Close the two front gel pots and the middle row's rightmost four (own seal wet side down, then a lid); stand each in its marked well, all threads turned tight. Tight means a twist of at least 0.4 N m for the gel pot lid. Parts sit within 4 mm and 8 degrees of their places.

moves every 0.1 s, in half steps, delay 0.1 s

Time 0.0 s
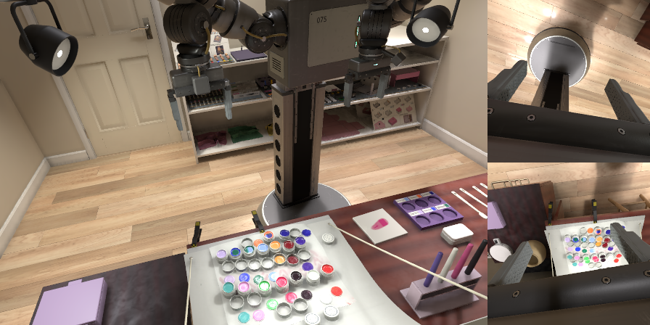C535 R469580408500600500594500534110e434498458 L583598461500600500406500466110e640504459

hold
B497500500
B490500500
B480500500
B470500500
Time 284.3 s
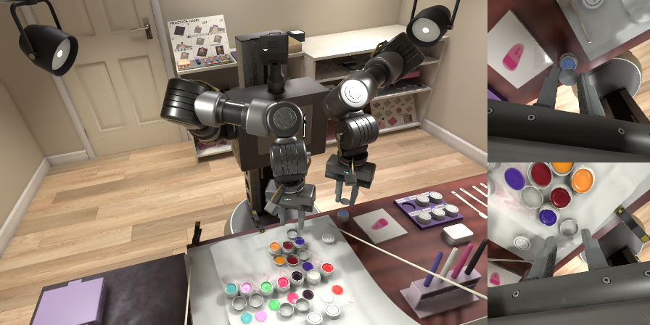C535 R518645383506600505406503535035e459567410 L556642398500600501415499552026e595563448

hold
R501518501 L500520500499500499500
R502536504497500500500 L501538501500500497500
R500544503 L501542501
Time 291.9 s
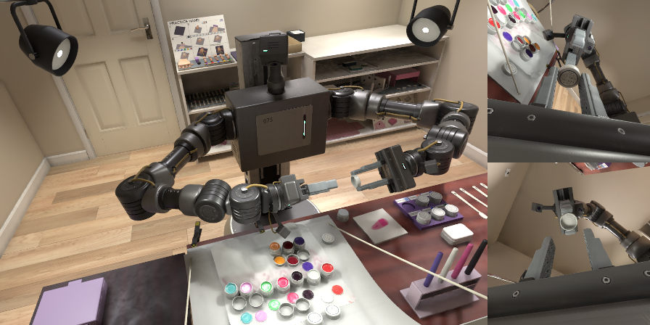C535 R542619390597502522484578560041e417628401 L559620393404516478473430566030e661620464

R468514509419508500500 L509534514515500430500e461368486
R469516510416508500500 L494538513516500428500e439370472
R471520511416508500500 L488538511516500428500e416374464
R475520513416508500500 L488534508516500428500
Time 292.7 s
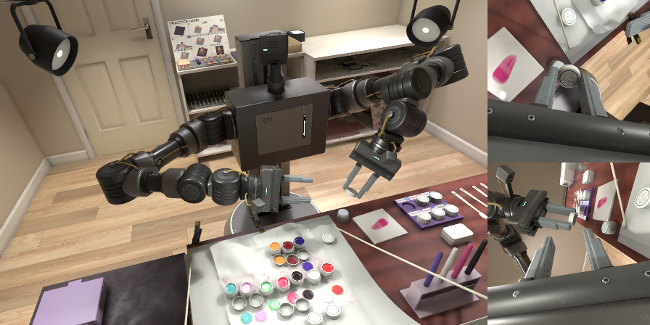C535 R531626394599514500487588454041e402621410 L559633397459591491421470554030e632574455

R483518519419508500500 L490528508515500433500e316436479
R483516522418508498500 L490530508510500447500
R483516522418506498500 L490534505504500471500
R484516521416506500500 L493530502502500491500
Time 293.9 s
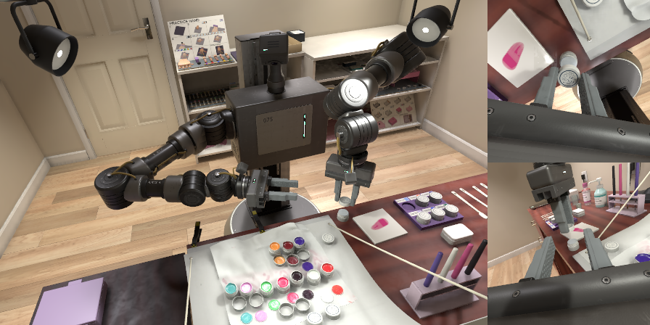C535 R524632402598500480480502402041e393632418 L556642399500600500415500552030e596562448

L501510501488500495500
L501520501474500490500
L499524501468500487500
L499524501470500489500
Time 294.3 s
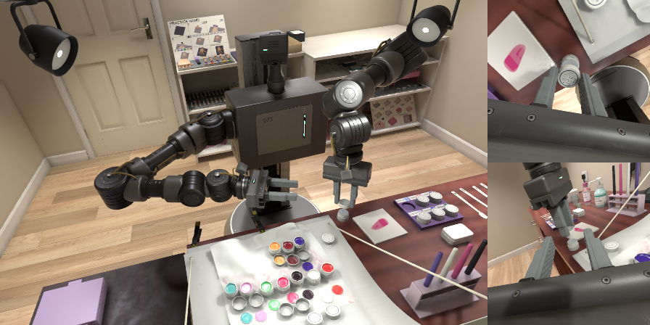C535 R524632402598500480480502402041e393632418 L556645399505599489415510552030e598562449

L499524501480500492500
L499522504
L500516503
L500512503
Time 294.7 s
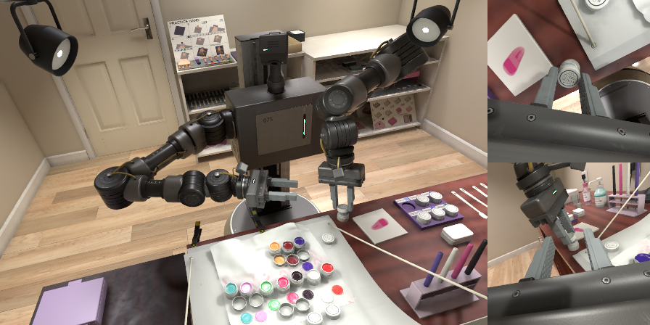C535 R524632402598500480480502402041e393632418 L556649399509597478416519550030e598563448

L501506499
L500502497
L501500496
L501500496501500501500
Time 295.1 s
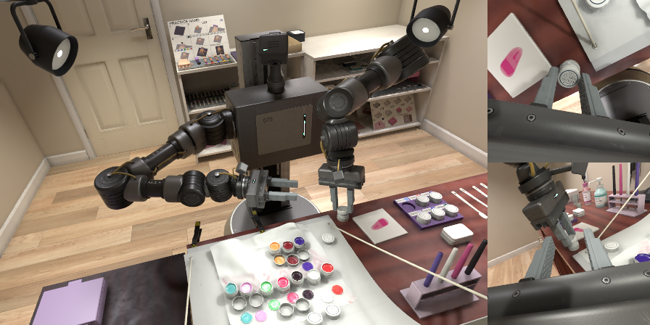C535 R524632402598500480480502402041e393632418 L556651399509597478416519550030e599564448

L503500497510500504500
L501502499516500506500
L501502499512500505500
L500502497506500503500
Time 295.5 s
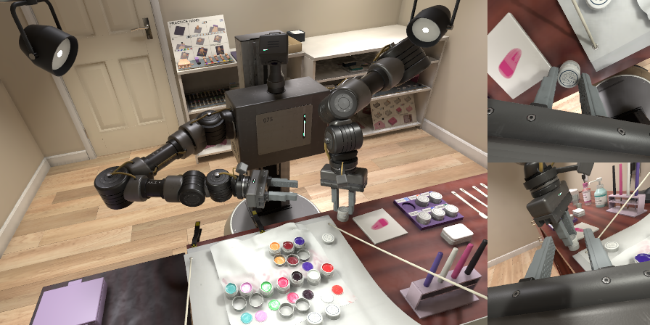C535 R524632402598500480480502402041e393632418 L556651398506599485415513551030e599565446

hold
L501502499
L501504499
L501504499504500501500
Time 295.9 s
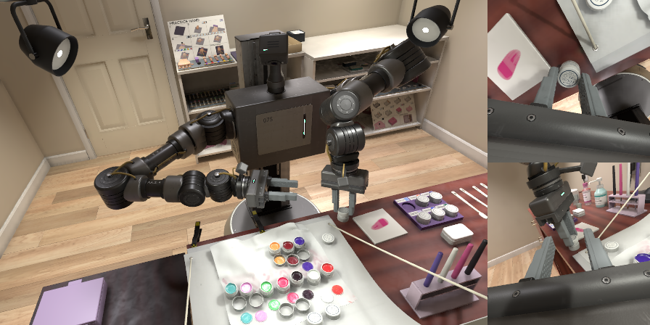C535 R524632402598500480480502402041e393632418 L556651398505599486415512551030e599566446

L501504499510500504500
L501504499516500506500
L500504500519500506500
L500504500517500505500
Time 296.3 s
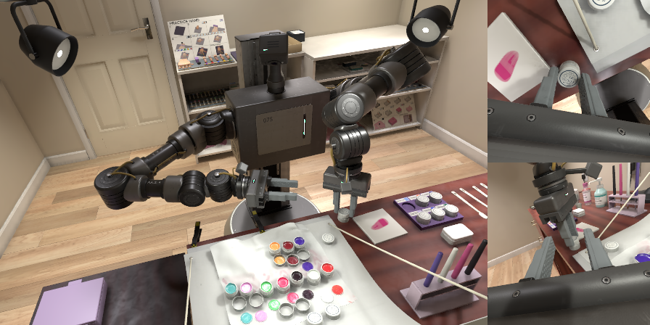C535 R524632402598500480480502402041e393632418 L557652398502600494415505552030e599567445

L500504500510500504500
hold
hold
L500504500
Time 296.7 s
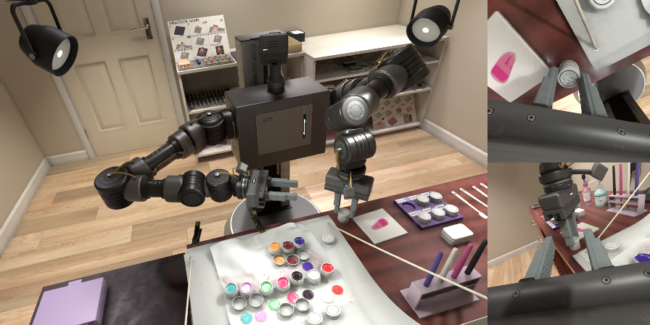C535 R524632402598500480480502402041e393632418 L557652398500600500415500552030e598569444

L500508500501508499500
L500508500500544500500e492490506
L500508500500586500500e489482512
L500508500500610500500e488480513
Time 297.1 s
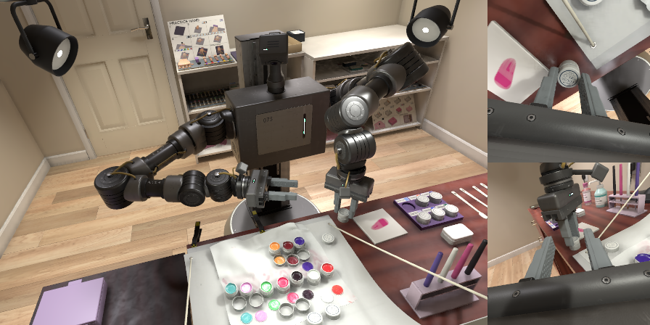C535 R524632402598500480480502402041e393632418 L556652398500600500426500567030e598568444

R501500499 L500508500500616500500e484482512
L500508500500614500500e484482512
L500508500500614500500e482482514
L501508501500616500500e481482512
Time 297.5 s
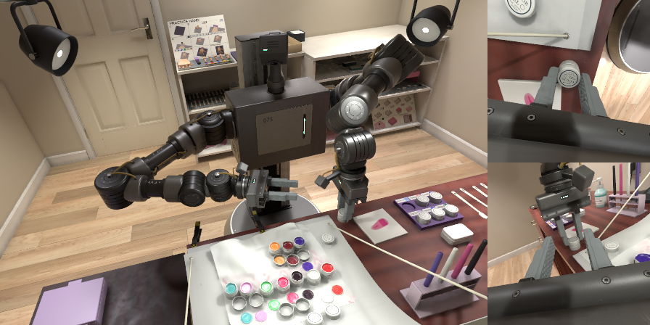C535 R524632402598500480480502402041e393632418 L556652398500600500496500600030e595564447

L501508501500616500500e481482512
L501508501500616500500e483486509
L501508501500614500500e489494503
L500508500501614499500e496502499
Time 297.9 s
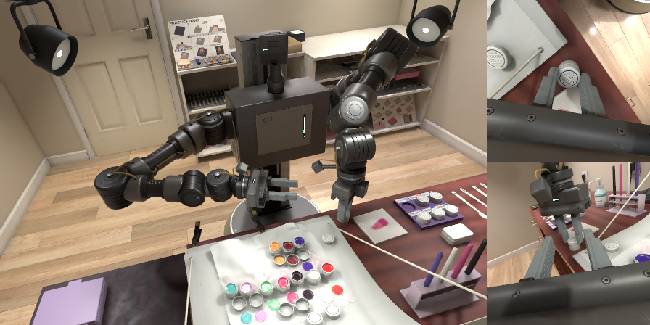C535 R524632402598500480480502402041e393632418 L556652398500600500569500572030e591560450

L500508500501616499500e498504496
L499508501500616500500e500504497
L500508503501616501500e504502498
L501508501501616501500e500502500
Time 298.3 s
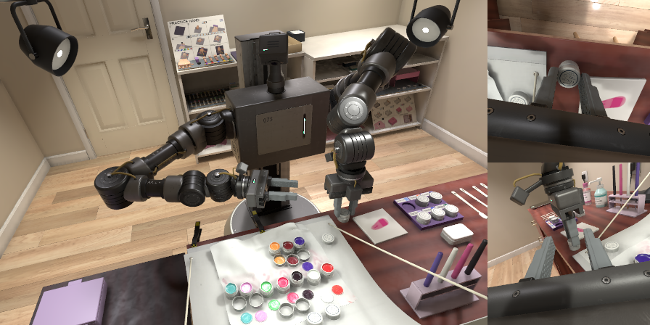C535 R524632402598500480480502402041e393632418 L556652398500600500600500491030e590560450

L501508501501616501500e500502497
L500508500500616500500e501504496
L500508500500616500500e501504496
L500508500500616500500e501504496
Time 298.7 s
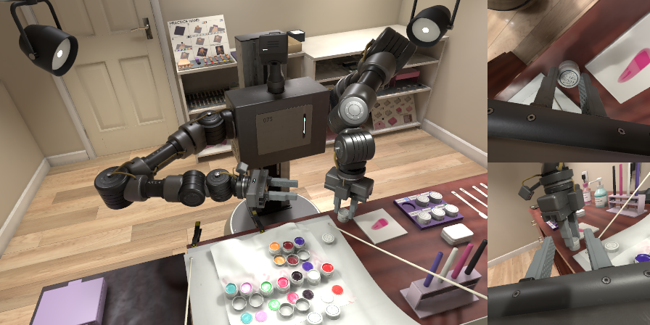C535 R524632402598500480480502402041e393632418 L556653398500600500570500429030e591559450

L501508501500616500500e499502499
L501508501500614500500e499502499
L501508501500608500500e499502499
L501508501501572499500e498502496
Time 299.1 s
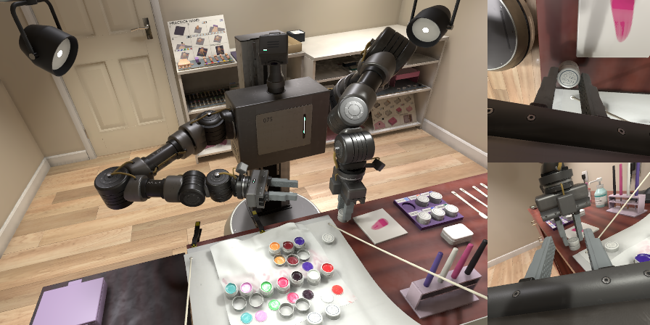C535 R524632402598500480480502402041e393632418 L556653398500600500499500400030e590559450

Le498504496
hold
hold
hold
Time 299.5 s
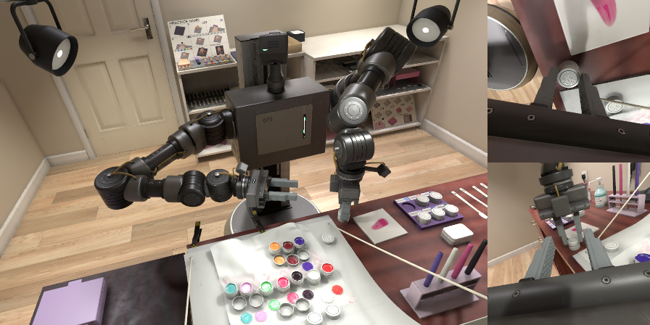C535 R524632402598500480480502402041e393632418 L556653398501600500477500403030e590559450

L500498500
L500488500500494500500
L499480499500456500500
L497478500500414500500
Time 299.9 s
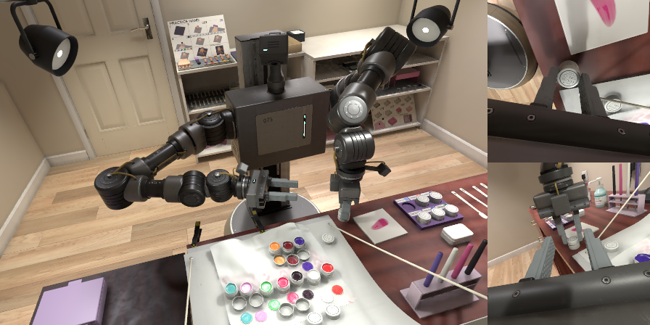C535 R524632402598500480480502402041e393632418 L556651398501600500481500402030e590559450

L496478499500392500500
L497480497500388500500
L497480497500388500500
L496480499500386500500
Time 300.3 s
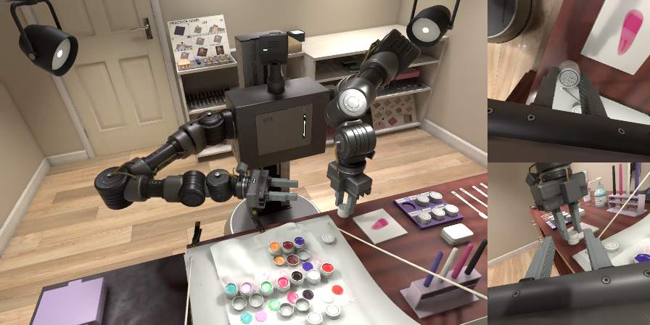C535 R524632402598500480480502402041e393632418 L556647397500600501552500415030e592561449

L496480499499386499500
L496480499500386497500
L497480497501386499500e495506493
R504502498 L496480499500386500500e492496500
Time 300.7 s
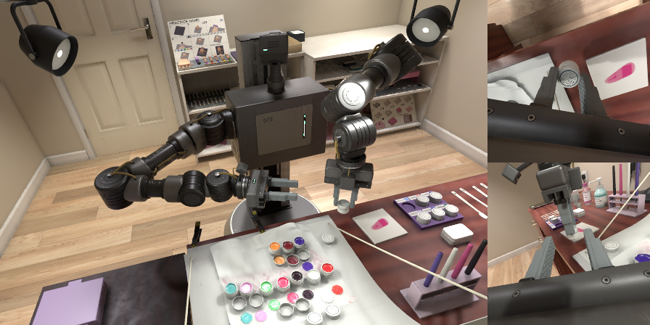C535 R524632402598500480480502402041e393632418 L555643397500600501598500478030e594563447

R525512496 L497480497499386499500e489488509
R552522490 L496478499499386499500e486488509
R574530484 L497480497500386500500e486490509
R586532483 L497482497500386500500e488488511
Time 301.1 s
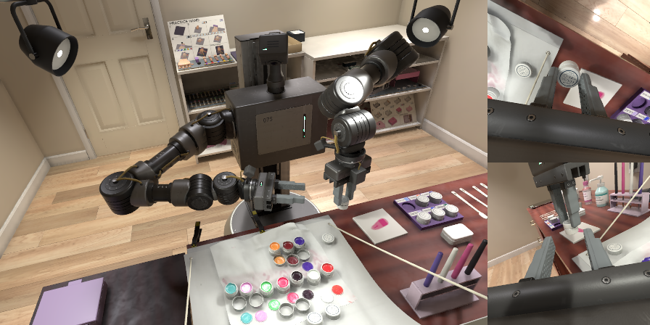C535 R531635401598500481481502402041e398634414 L554638396501600500583499555030e592562448

R584528485 L499488499500388500500e490490508
R579520485 L499494501500388500500e497498500
R569514484 L501498501500386500500e501502499
R559508489 L503500500500386500500e500500500
